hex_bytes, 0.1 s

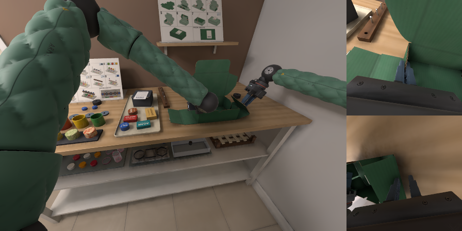R 437 354 631, -46 88 -7, 87 47 14, 23. L 118 351 599, -11 57 81, 99 0 14, 3. Base. Camera 1237, 0 57 82, 100 1 0

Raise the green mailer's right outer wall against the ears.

80172C7CD800800800B93800800800800800800F65800800800
